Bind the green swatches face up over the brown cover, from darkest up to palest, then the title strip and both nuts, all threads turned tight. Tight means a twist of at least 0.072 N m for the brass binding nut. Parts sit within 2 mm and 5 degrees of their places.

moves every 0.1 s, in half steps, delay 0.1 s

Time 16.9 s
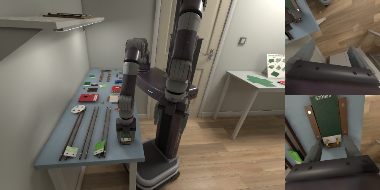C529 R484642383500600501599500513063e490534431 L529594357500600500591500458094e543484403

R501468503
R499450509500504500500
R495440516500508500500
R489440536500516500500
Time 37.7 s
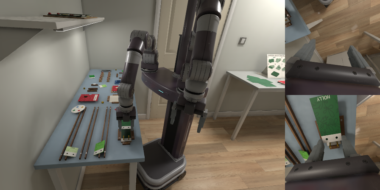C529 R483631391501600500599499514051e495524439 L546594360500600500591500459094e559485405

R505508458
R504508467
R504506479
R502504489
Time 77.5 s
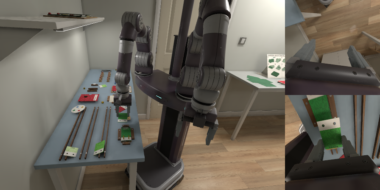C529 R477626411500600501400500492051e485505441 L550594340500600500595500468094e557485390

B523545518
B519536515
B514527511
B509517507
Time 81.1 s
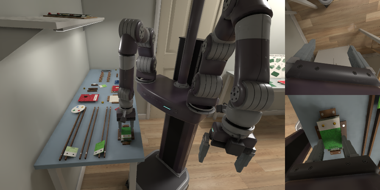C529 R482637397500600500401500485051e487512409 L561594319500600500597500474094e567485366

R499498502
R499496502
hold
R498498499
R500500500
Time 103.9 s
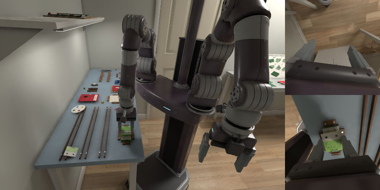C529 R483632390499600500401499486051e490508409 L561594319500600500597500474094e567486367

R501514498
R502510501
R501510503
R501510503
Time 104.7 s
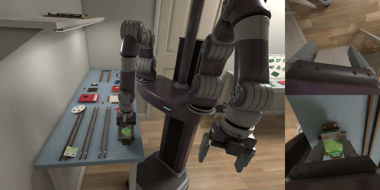C529 R483638389499600500401499487051e489513405 L561594319500600500597500474094e567486367

hold
hold
R501504503
R499508502
R499506502
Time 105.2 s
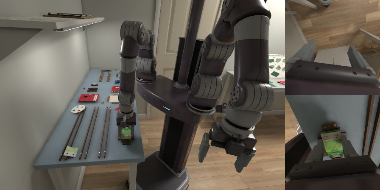C529 R483639389499600499401499487051e489514405 L561594319500600500597500474094e567486367

R501502503501500498511
hold
hold
hold
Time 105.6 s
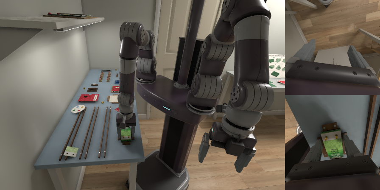C529 R483640389500600500401500487062e488515404 L561594319500600500597500474094e567486367

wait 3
R499486502
R497470501499498502500
R492454497500494500500
R482446495503486499496
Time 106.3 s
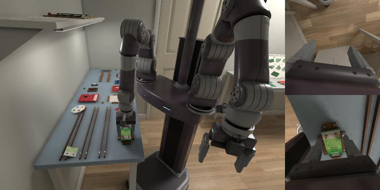C529 R483636389499600500401499486062e489512406 L561594319500600500597500474094e567486367

R463450488506472502500
R442464480508458503500
R418480469511444505500
R402494464513432506500
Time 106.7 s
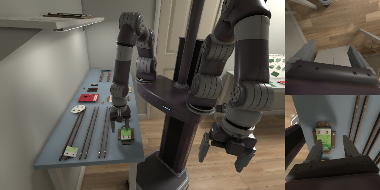C529 R474627385498600504407499463058e487506410 L561594319500600500597500474094e567486367

R391500459514424509500
R386500459512422510500
R385502458510422514500
R388508457506422516500
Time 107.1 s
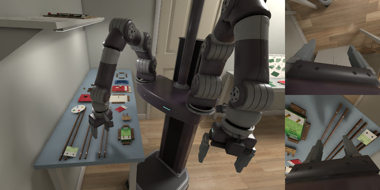C529 R451626376488599510439500421058e478512406 L561594318500600500597500474094e567486367

R389514455504424517500
R391516455504426517500
R405518459502434515500
R424518466499446513500
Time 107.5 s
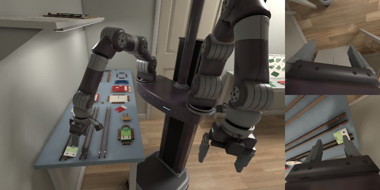C529 R431629368476597505482500402058e470520403 L561594319500600500597500474094e567486367

R448514477496462510500
R469510485498476506500
R485504493
hold
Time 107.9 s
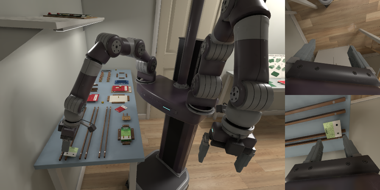C529 R418632362469595496513500401058e465526402 L561594319500600500597500474094e567486367

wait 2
R501500503
hold
R502500504
hold
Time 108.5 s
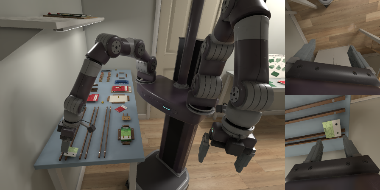C529 R418632362469595496513500401058e464526402 L561594319500600500597500474094e567486367

hold
hold
R509510501499498502500
R517522499
R521530501499500502500
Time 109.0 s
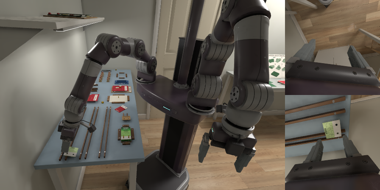C529 R419633362468595496513500401058e465527402 L561594319500600500597500474094e567486367

R517530499
R507528500499500502500
R500522500
R497516501
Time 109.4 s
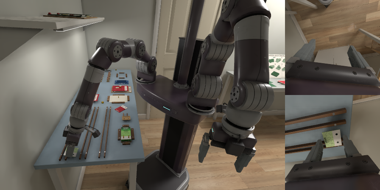C529 R422639362467594495513500401058e466531400 L561594319500600500597500474094e567486367

R497508501
R499502502
hold
R501498503
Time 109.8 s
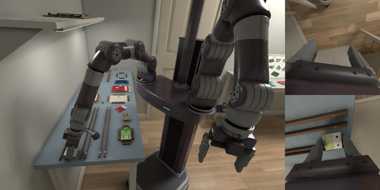C529 R421642361467594495513500401058e465533399 L561594319500600500597500474094e567486367

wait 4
R500496500
hold
hold
hold
R501498503500500500488
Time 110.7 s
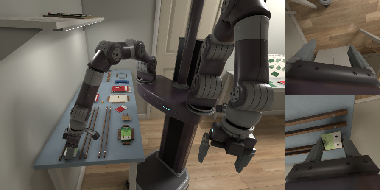C529 R421642361467594495513500401058e465533399 L561594319500600500597500474094e567486367

hold
hold
R501498503500500500493
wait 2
R502486501500500500504
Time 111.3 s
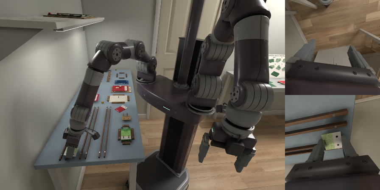C529 R421642361467594495513500401050e465533399 L561594319500600500597500474094e567486367

R503470502
R512450508499500497500
R526440514500500496500
R548440526501500491500
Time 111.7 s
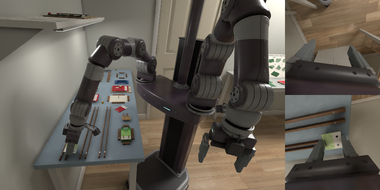C529 R423634362468595495514499401050e466528401 L561594319500600500597500474094e567486367

R567450536501500487500
R585468545504500483500
R599486549503500481500
R606500553504500479500
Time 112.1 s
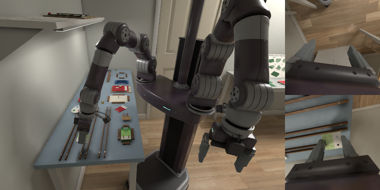C529 R438626369476597496514499401050e472515406 L561594319500600500597500474094e567486367

R609506555504500479500
R608510554504500479500
R604514552503500481500
R590516545502500482500
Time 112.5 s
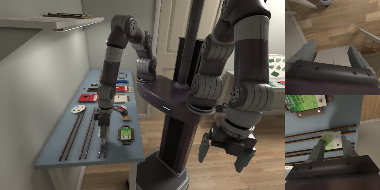C529 R459627380490599498514499401050e479509409 L561594319500600500597500474094e567486367

R574516540502500485500e513494491 Le500502500
R551512528502500489500
R531508518503500492500
R515504510500500496500
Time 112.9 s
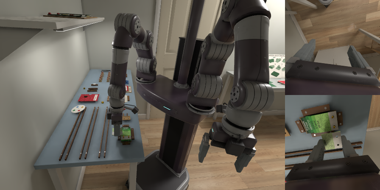C529 R473630386498600499514499401050e483507408 L561594319500600500597500474094e567486367

hold
hold
hold
R510502504
R518504505501500498500
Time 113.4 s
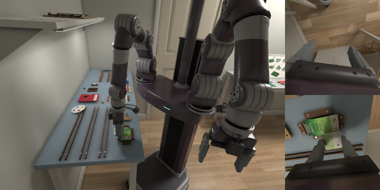C529 R474631387500600499514499401050e483508408 L561594319500600500597500474094e567486367

R527506506502500497500
R532506506
R529508507501500498500
R525508506501502498500
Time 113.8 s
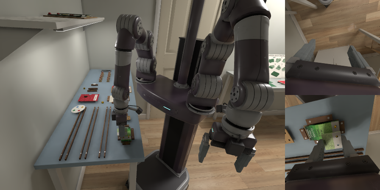C529 R479632388501600500514500401050e486508406 L561594319500600500597500474094e567486367

R516508505
R510506504501500498500
hold
R502500501
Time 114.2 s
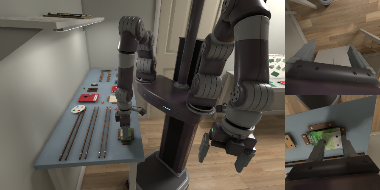C529 R483634388502600501513501401050e487510405 L561594319500600500597500474094e567486367

hold
hold
R501502503
R501506503
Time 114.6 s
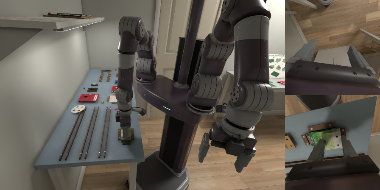C529 R483634388502600502513501401050e487510404 L561594319500600500597500474094e567486367

R501510503
R499510502
R499512502
R501512503
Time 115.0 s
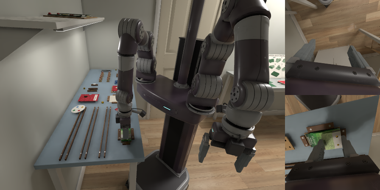C529 R483636388502600502513501401050e487511403 L561594319500600500597500474094e567486367

hold
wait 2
R501502503
R500500504
hold
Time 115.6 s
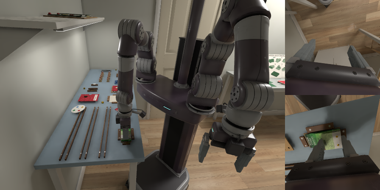C529 R483637388502600501513501401050e487512403 L561594319500600500597500474094e567486367

hold
R502502504
R502504504
hold
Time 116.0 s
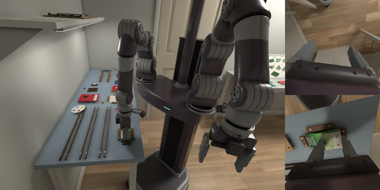C529 R483637388502600501513501401050e487512403 L561594319500600500597500474094e567486367

hold
R502502504
R502500504
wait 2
R502500501
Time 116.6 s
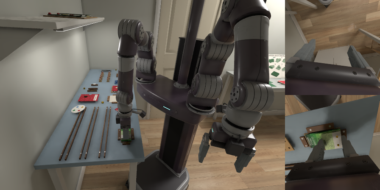C529 R483637389502600501513501401050e487512403 L561594319500600500597500474094e567486367

R501502503
R499502502
hold
hold
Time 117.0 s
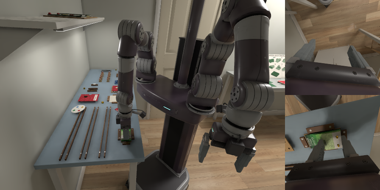C529 R483638389502600502514501401050e487513402 L561594319500600500597500474094e567486367

hold
R501502503
R501504503500500500511
hold
hold
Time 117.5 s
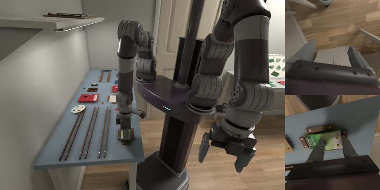C529 R483638389502600502513501401058e487513402 L561594319500600500597500474094e567486367

hold
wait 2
R501484503
R501466503
R497440505500502500500
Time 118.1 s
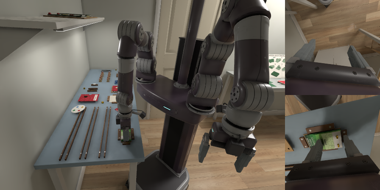C529 R483638389502600502513501401061e487513403 L561594319500600500597500474094e567486367

R490418512500506500500
R476400527500516500500
R459392545500526500500
R439390566499536502500
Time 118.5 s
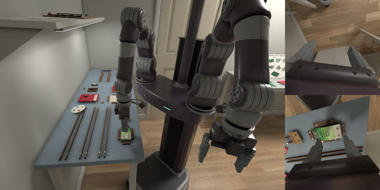C529 R482624390502600501510501401061e489500414 L561594318500600500597500474094e567486367

R424394582501546503500
R415410593502552501500
R412430598502554501500
R409458599503554502500
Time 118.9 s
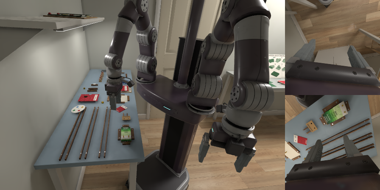C529 R468602404501600499482499402061e490486438 L561594319500600500597500474094e567486367

R413480596503554502500
R423494584503546502500
R437498569503538502500
R456500548503526502500
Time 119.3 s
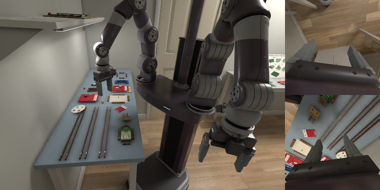C529 R450594423501600498447499415061e487485448 L561594319500600500597500474094e567486367

R473500531502518504500
R488500516
hold
hold
